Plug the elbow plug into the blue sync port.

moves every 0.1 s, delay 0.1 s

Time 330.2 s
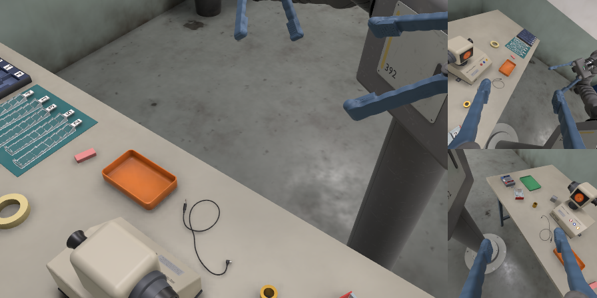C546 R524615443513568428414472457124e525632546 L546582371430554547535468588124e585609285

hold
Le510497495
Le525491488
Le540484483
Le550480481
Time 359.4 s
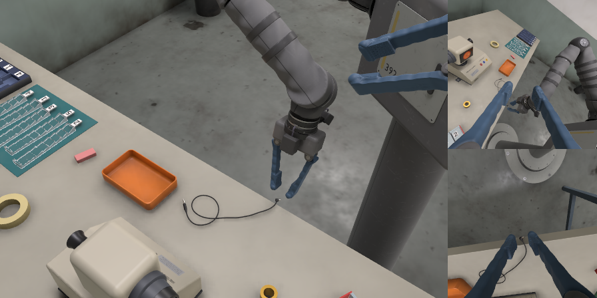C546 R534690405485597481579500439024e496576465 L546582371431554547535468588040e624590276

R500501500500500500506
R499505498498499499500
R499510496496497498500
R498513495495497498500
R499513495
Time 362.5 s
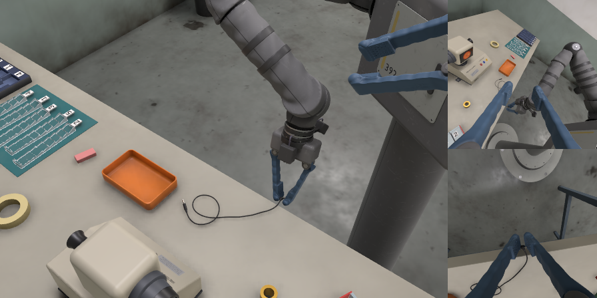C546 R534698405488596475581495441008e493585467 L546582371431554547535468588040e624590276

R500494500503503500500
R500488500506507499500
R499482500508512497500
R498481499508515496500
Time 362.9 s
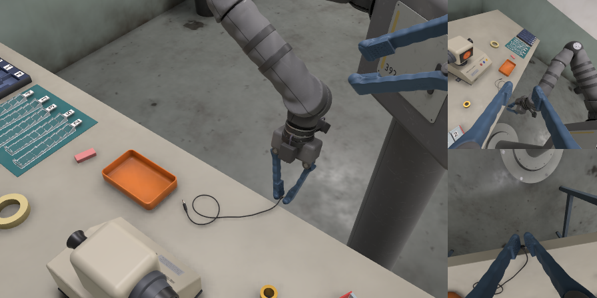C546 R534696405488597479579496438008e494584466 L546582371431554547535468588040e624590276

R497481497507517493500
R495482494506520491500
R494483492505523488500
R492484490505526487500
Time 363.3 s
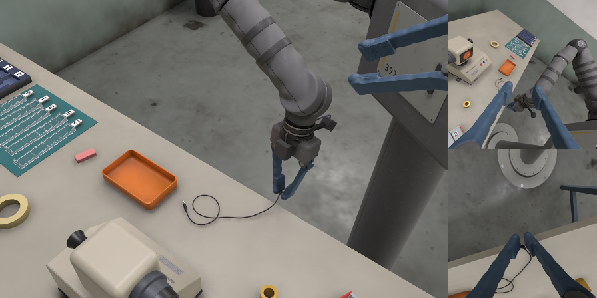C546 R533690404491599488565496424008e495579465 L546582371431554547535468588040e624590276

R491485488504527485500
R490485486503528485500
R490486485503529484500
R490486485503530484500
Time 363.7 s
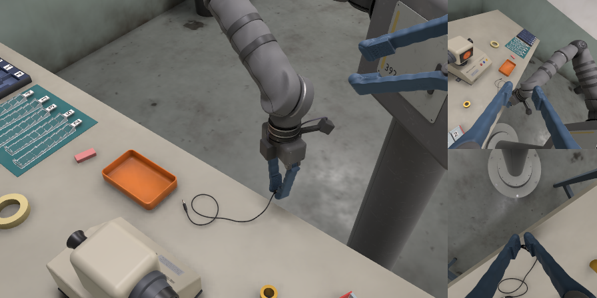C546 R530685400506600493536491407008e494581471 L546582371431554547535468588040e624590276

R490486485503530484500
R489485485502530484500 L498502498500501501510
R489485485502529484500 L489514488500504504500
R489486485502529484500 L478528476500509508500
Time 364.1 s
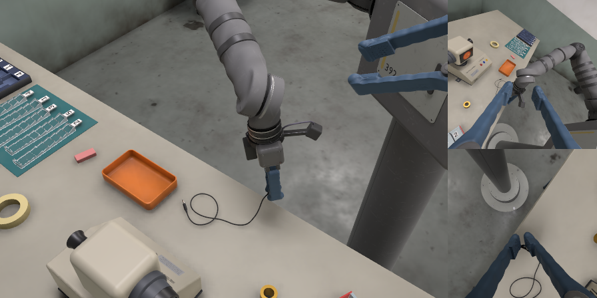C546 R527681396519598492507491401008e493585474 L546582370430554547536469588040e624590276

R489486485502529484500 L469540466500512512500
R489485485502529484500 L466545461500514514500
R489485485499528484500 L464547459500514515500
R489484484497527484500 L464548458500514515500
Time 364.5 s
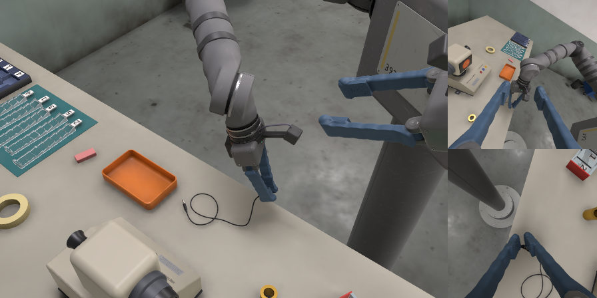C546 R524677391532594486475495403008e492590478 L537594361432546557550473582050e638599276

R488484483492526483500 L465549460500513514500
R488483482489524483500 L467549464500512514490
R488482482485523483500 L472548472500511513500
R488481482482523484497 L476548480499510512500
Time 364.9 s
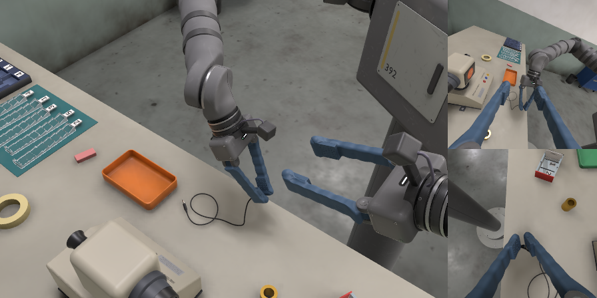C546 R520671385543584466446494416008e491599489 L525610348436534568567482572050e645603278

R487481482480522484500 L482547491499509510500
R487481482480522484500 L486547501499508509500
R486480482480522484500 L490546509500507507500
R486480482479522484507e512535534 L494546515500506506500
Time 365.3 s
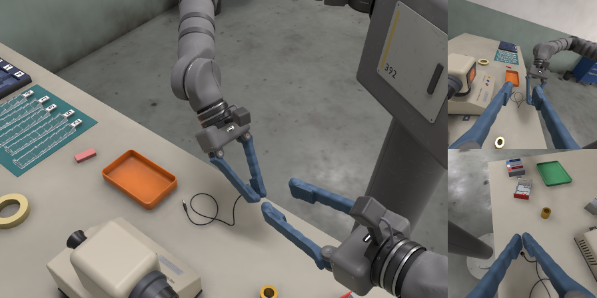C546 R517666380545569443429490431000e493607498 L521623347439529574574489566040e642607277

R486480483479522484500 L496545517500505506500
R485480483479522484500 L497545519499505506500e486520500
R485480483479523484500 L497546520499505506500e485522501
R485480483479523484500 L497546520500506505500e483524502
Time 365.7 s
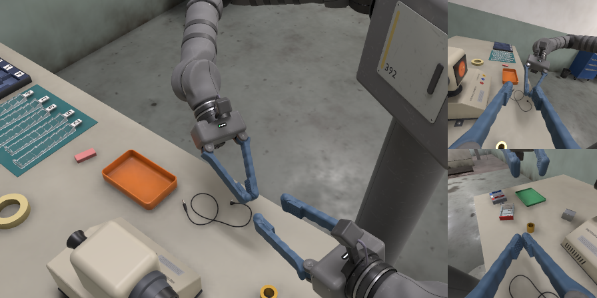C546 R512659374539547421413490451000e496617508 L519637352442525577579494561040e638614277

R485480484479523484500 L497546520500506505500
R485481485480521485500 L497543518500506505500
R489486490485516489500 L498532514
R493492494
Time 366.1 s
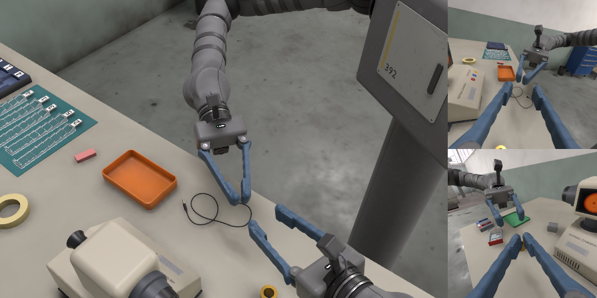C546 R507653369523521405403499476007e502632514 L518652358446521581583499556040e631624278

hold
hold
hold
hold
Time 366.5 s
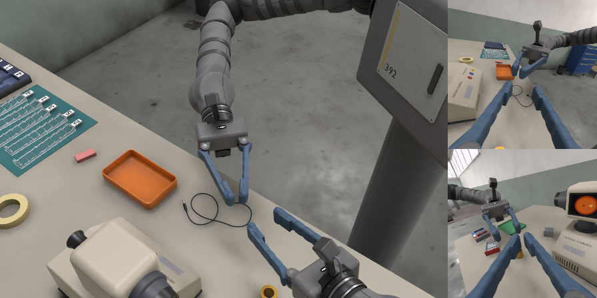C546 R507652368520517403402500480007e503634514 L518654359446521582583500555040e631625278

hold
hold
R502504505506491505507
R504508511512482510500
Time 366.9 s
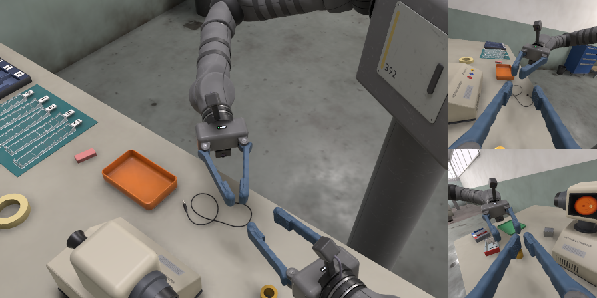C546 R507652368520517403402500480007e503634514 L518654359446521582583500555040e631625278

R504512516516474514500
R505513518519471516500
R504513520519469516500
R503513520520469517500
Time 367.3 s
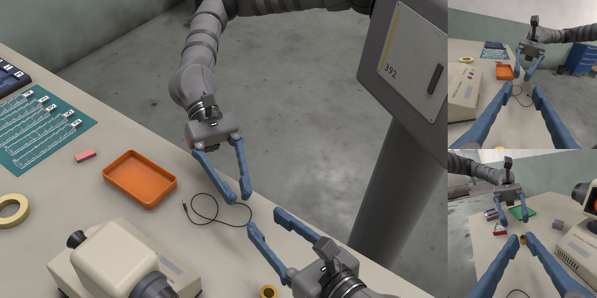C546 R508656374542539418413491452014e498625509 L518654359446521582583500555040e631625278

R503514521520469517500
R503513521520469517500
R503513521520469517500
R502513521520469517500
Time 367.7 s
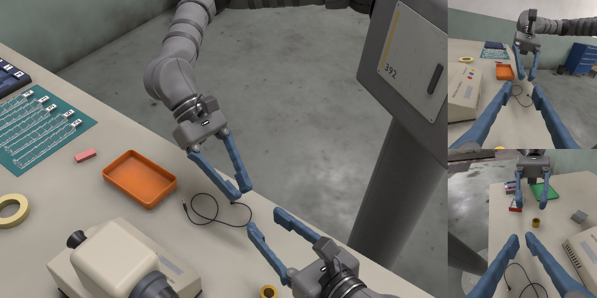C546 R509660379554559441432489427014e494617500 L518654359446521582583500555040e631625278

R502512519518469518500
R501512518515469518500
R502512515510468518500
R502512513505467517500e500470462
